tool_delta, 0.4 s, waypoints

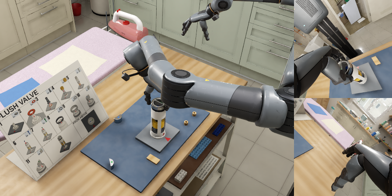R 231 847 1364, 0 100 0, -89 0 45, 96, tips 17 -13 122, 29 106 123, 6 107 125, -18 107 121. L 43 887 932, 1 100 0, -91 1 41, 57, tips 24 -9 124, 27 -84 125, 6 -82 124, -14 -43 56. Base. Camera 1940, 0 68 74, 100 0 0

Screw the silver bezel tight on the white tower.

R500500500 L501500500500500500512t494505500i501495500m500491500r500502509 B500500500
